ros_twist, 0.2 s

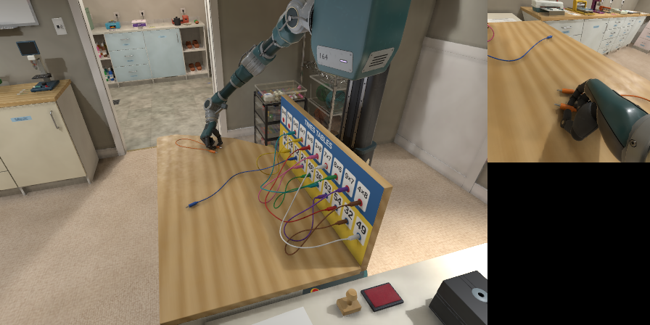R 274 -485 -5, -15 48 -86, 95 32 1, 0, tips 19 35 106, 19 56 107, 7 44 63, -10 41 57, -22 42 52. Base. Camera 771 601 689, -43 -72 -55, -85 53 -4

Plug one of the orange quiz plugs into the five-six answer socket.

twist: {linear: {x: 0.000, y: 0.003, z: 0.013}, angular: {x: 0.00, y: 0.00, z: 0.00}}
gripper: {position: 0.000}
thumb: {thumb_x: -0.003, thumb_y: -0.033, thumb_z: 0.015}
index: {index_x: -0.008, index_y: 0.035, index_z: 0.011}
middle: {middle_x: 0.000, middle_y: -0.004, middle_z: 0.028}
ring: {ring_x: 0.000, ring_y: -0.007, ring_z: 0.013}
little: {little_x: -0.001, little_y: -0.003, little_z: 0.008}
cmd_vel: {linear: {x: 0.000, y: 0.000}, angular: {z: 0.00}}
